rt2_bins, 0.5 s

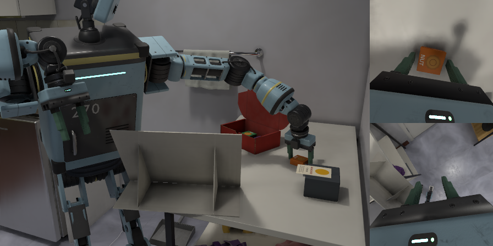R 370 -149 339, 32 10 -94, 32 -95 1, 51. L 335 743 22, -7 22 -97, 97 23 -2, 77. Base. Camera 1226 -331 641, -82 48 -32, 51 86 -3

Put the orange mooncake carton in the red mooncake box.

0 128 128 128 128 128 128 137 128 128 127 128 128 128 90 128 128 128
